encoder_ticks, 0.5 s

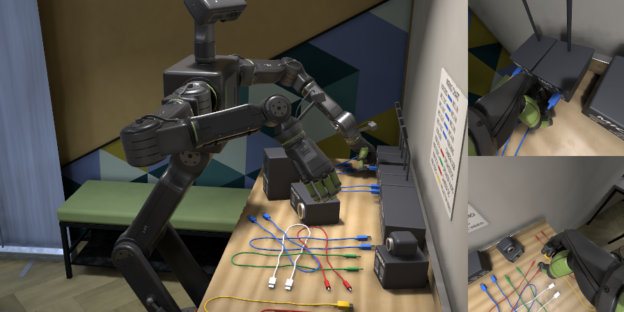R joints 93 96 -82 126 -108 71 -82, 416 -391 291, 29 46 -84, 60 -77 -21, 19, tips 15 30 125, 21 64 125, 4 64 125, -12 65 122, -27 67 109. L joints 80 59 -114 85 -134 47 -61, 545 411 25, 19 -27 -94, -52 -84 14, 9, tips 13 -27 105, 19 -58 103, 6 -44 72, -10 -41 64, -22 -39 58. Torso joints 459. Base. Camera 441 -1562 794, -20 92 -35, 98 21 0
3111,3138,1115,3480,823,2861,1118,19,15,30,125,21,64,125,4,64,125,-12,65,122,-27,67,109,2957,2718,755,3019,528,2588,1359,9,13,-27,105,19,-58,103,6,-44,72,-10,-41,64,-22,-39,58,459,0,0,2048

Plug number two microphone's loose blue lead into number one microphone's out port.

3110,3136,1115,3478,823,2860,1118,20,15,30,125,21,64,125,4,64,125,-12,65,122,-28,67,109,2935,2756,766,3026,471,2448,1344,0,22,-60,89,24,-34,93,6,-44,66,-10,-41,59,-21,-40,54,460,0,0,2049
